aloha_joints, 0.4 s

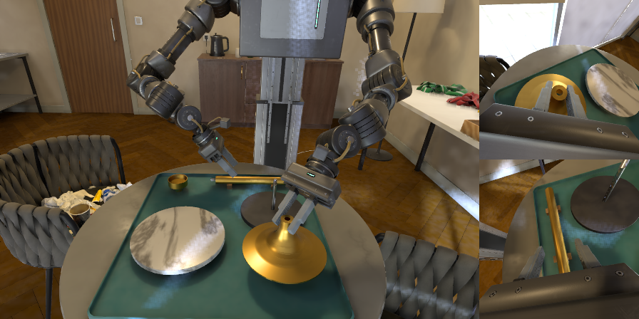R joints 26 40 -40 100 -72 -9 -152, 411 -176 818, -2 64 -77, 100 4 0, 60. L joints 51 2 -55 48 -24 -19 -136, 741 -48 879, 61 -54 -58, -66 -75 0, 27. Torso joints 809. Base. Camera 1194 -124 1250, -89 -4 -46, -5 100 2
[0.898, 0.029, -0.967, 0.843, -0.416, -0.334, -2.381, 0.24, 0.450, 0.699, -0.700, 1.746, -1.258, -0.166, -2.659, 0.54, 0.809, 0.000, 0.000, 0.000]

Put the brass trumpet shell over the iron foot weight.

[0.832, 0.174, -0.897, 1.360, -0.633, -0.589, -2.205, 0.17, 0.449, 0.699, -0.700, 1.746, -1.257, -0.167, -2.660, 0.54, 0.810, 0.000, 0.000, 0.000]
